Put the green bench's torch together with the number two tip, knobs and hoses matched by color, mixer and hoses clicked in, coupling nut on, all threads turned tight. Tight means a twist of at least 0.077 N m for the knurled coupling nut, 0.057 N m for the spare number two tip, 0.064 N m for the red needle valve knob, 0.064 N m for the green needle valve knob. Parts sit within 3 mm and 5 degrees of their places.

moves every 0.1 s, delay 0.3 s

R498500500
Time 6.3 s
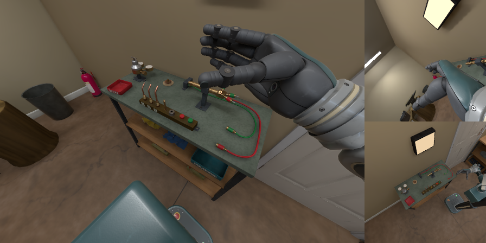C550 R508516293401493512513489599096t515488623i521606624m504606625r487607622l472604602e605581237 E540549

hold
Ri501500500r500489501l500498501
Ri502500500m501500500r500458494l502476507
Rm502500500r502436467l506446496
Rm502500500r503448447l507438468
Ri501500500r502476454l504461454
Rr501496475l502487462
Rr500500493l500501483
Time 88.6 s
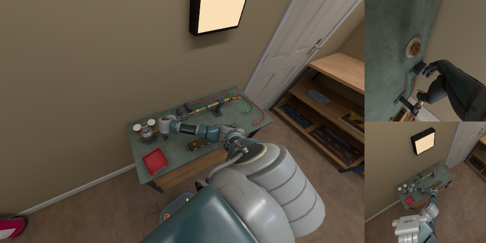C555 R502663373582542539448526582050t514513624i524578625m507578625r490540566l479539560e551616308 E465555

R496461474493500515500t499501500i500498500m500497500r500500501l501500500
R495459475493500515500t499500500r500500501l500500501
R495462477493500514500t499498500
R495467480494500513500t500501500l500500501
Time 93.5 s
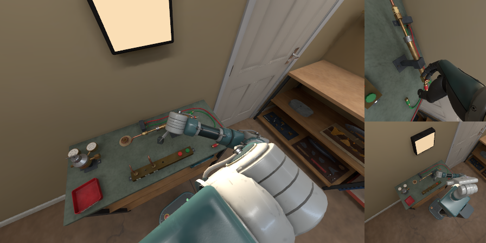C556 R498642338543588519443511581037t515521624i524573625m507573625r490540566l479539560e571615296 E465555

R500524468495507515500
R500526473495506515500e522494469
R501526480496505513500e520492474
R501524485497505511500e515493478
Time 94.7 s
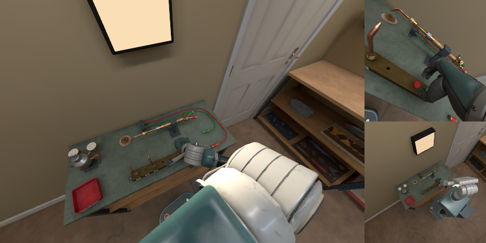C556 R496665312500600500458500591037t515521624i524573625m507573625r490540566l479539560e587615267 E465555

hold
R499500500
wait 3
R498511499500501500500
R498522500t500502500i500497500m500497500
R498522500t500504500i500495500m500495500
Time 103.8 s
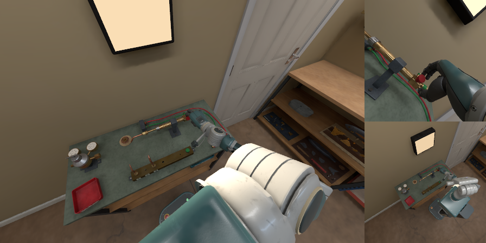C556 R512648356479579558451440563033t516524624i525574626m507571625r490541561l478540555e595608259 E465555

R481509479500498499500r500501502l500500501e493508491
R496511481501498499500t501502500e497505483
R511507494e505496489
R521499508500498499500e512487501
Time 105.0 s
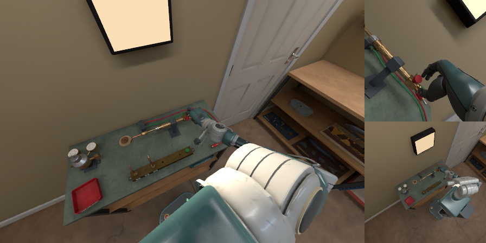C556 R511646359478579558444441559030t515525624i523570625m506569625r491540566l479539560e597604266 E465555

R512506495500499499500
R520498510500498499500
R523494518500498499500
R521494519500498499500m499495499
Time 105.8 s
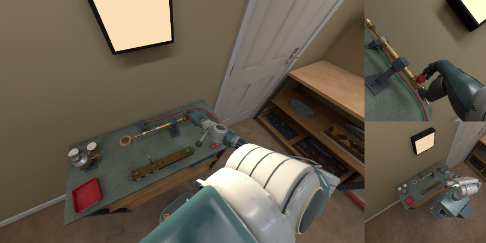C556 R513648358477578558439442554032t515524624i524572626m506570625r491540566l479539560e599603265 E465555

R485511477500498499500e494511487
R499513481e497509479
R512506496501498499500e504498488
R519497511e509488502
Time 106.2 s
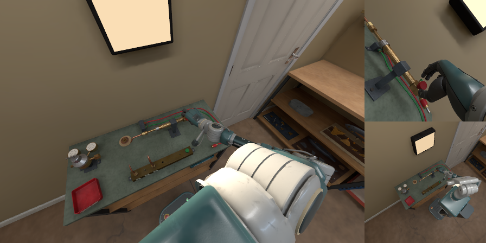C556 R506647357477579557437443553032t513522624i524569625m506569625r491540566l479539560e597603269 E465555

R522493519500498499500e511484509
R520493520500498499500e509485511
R505492514e505488516
R486492505500499499500e500493520
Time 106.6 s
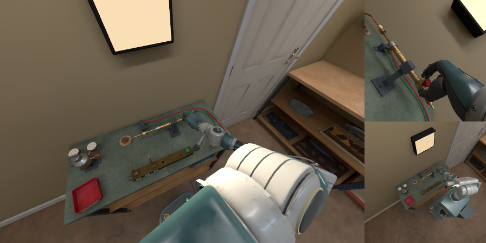C555 R508650354476578558435443550032t515524624i524569626m507573626r491540566l479539560e598603266 E465555

R474497491501498499500e495503512
R474506479501498499500
R487512476500498499500
R501512482
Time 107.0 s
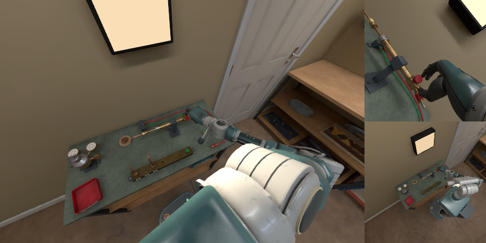C556 R510647360476578557433444549030t515524624i524569626m506569625r491540566l479539560e600598272 E465555

R513505497501498499500
R518496512501498499500
R520492520500498499500
R518492521500499499500
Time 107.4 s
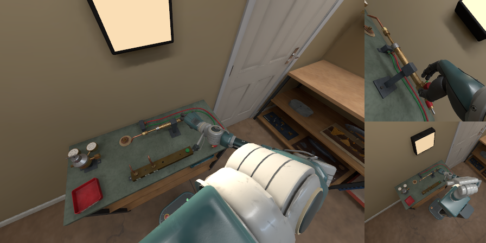C556 R505650352475579557431445547030t515524624i524569626m506569625r491540566l479539560e599602268 E465555

R503491514500499499500
R487492505500499499500
R484498493501498499500
R490506485
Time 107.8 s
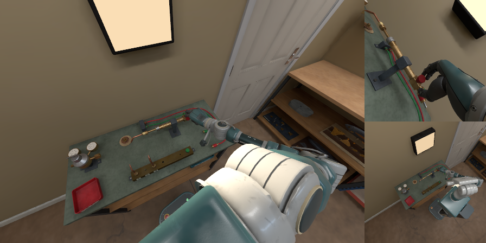C556 R512648359475578557429445544032t515524624i524572626m507570626r491540566l479539560e602597270 E465555

R496506487
hold
hold
hold
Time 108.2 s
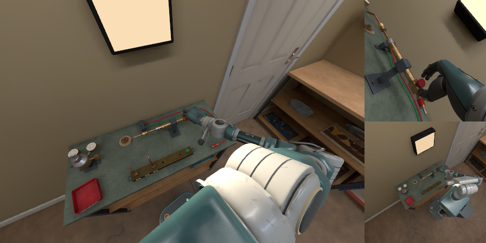C556 R508648357474578557427446542030t515524624i524569626m506569625r491540566l479539560e601597273 E465555

hold
hold
R492500496
R486501492
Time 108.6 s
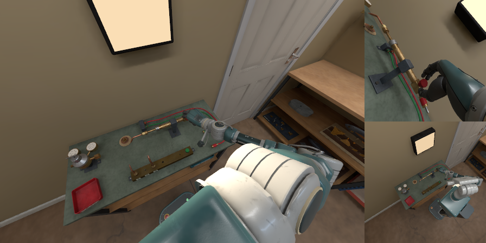C556 R508648356474578557427446542030t515524624i524569626m506569625r491540566l479539560e600598272 E465555

R492506488
R504511487
R513505498
R517496512
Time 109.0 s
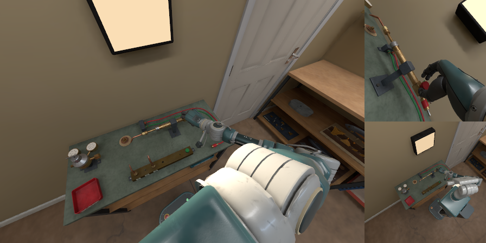C556 R505648355474578557427446542030t515524624i524569626m506569625r491540566l479539560e600599273 E465555

R519491522
R517491522m499494498
R504491515
R488492504i499496499m500499500
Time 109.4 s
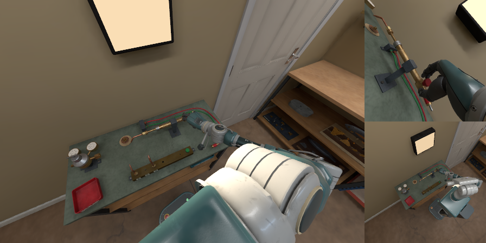C555 R509650355474578557427445542032t515524624i524569626m507574627r491540566l479539560e600600269 E465555

R484498493m500501500
R490506485i500500499
R497506488i500501500
R500502494
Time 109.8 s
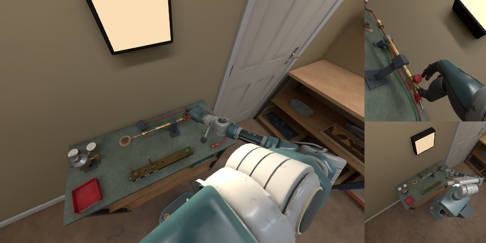C556 R510647360474578557427446542029t515525624i524569626m506569625r491540566l479539560e601596274 E465555

hold
R499500500
hold
hold
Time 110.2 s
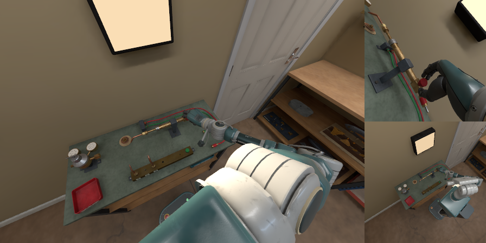C556 R508649357474578557427446542030t515525624i523569625m506570625r491540566l479539560e600598272 E465555

hold
R499499499t500504500i500496500m500496500
hold
Rt500504500i500495500m500496500
Rt500503500i500495500m500496500
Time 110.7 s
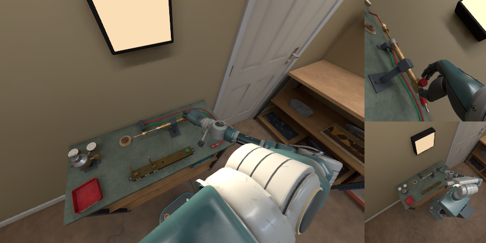C556 R508649357474578557427446542030t515525624i523570625m506570625r491540566l479539560e600598272 E465555

Rt500503500i500495500m500496500
R499500499499502501500t500503500i500501500m500496500
R499500499496513509500i500498499m500499499e491518483
R500500499492525518500t501510497i499494498m500496498r499500498l500500498
R500500499490531522500t502516495i499490497m500493497r500500497
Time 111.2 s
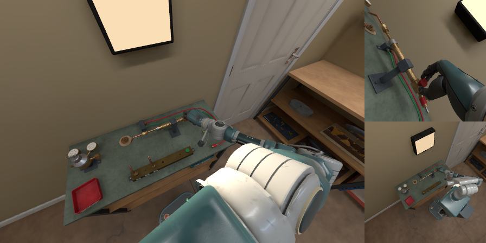C556 R508648357474578557428446542020t515529624i524564626m506564625r491540566l479539560e600598272 E465555

R500500499490532523500t502512496i499492498m500495498l501500497
R500499500490532523500t504513496i498492498m499493498r500500497
R500499500491529521500t505515495i498491497m499493497r500500497l501501497e450535466
R501500500494519513500t506517494i498491497m499492497
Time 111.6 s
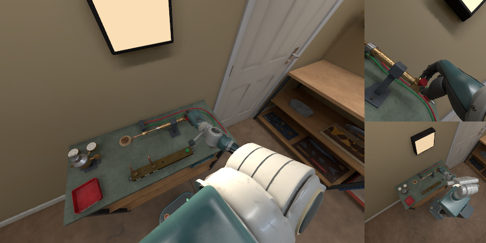C556 R508649357474578556464438570017t513531624i524563625m507563625r490540564l479539558e592611260 E465555

R501500500t508517494r500500497l500500498
Rt510517495l500500498
Rr500501497l500500498
hold
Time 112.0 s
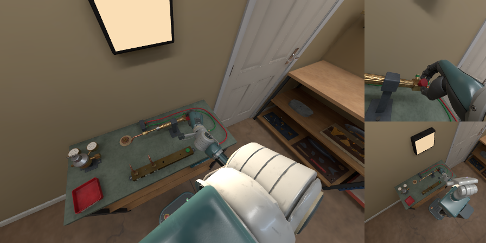C555 R508649357474578556505443582016t510532623i525562625m506562624r490540561l479540555e574625246 E465555

Rt509518494i497491497m500495498l500501498
Rt509518494r499501498
hold
R500499499500501500500
R500499499498506504500t510518494i498490497r500502499l500501499
R500500500497511508500
